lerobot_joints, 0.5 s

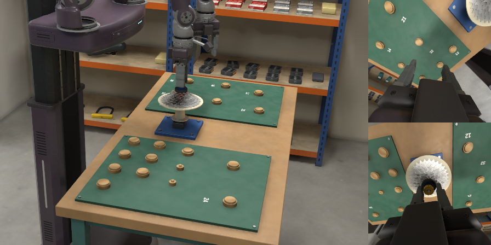R joints -31 25 40 101 0 14 -156, 342 -20 168, 0 0 -100, -11 99 0, 34. L joints 6 15 41 112 0 11 -62, 344 217 197, 1 0 -100, -83 -56 -1, 67. Torso joints 911. Base. Camera 863 -1600 793, -28 86 -42, 95 32 4
{"right_j1.pos": -30.8, "right_j2.pos": 25.4, "right_j3.pos": 39.6, "right_j4.pos": 101.0, "right_j5.pos": 0.5, "right_j6.pos": 13.6, "right_j7.pos": -156.1, "right_grip.pos": 37, "left_j1.pos": 5.6, "left_j2.pos": 15.2, "left_j3.pos": 41.0, "left_j4.pos": 111.9, "left_j5.pos": 0.4, "left_j6.pos": 11.4, "left_j7.pos": -61.8, "left_grip.pos": 71, "t1.pos": 911.4, "forward.pos": 0.0, "left.pos": 0.0, "turn_left.pos": 0.0}

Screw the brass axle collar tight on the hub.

{"right_j1.pos": -30.8, "right_j2.pos": 25.4, "right_j3.pos": 39.5, "right_j4.pos": 100.9, "right_j5.pos": 0.5, "right_j6.pos": 13.9, "right_j7.pos": -165.9, "right_grip.pos": 15, "left_j1.pos": 5.6, "left_j2.pos": 15.2, "left_j3.pos": 41.0, "left_j4.pos": 111.9, "left_j5.pos": 0.4, "left_j6.pos": 11.4, "left_j7.pos": -61.8, "left_grip.pos": 71, "t1.pos": 911.4, "forward.pos": 0.0, "left.pos": -0.2, "turn_left.pos": 0.0}
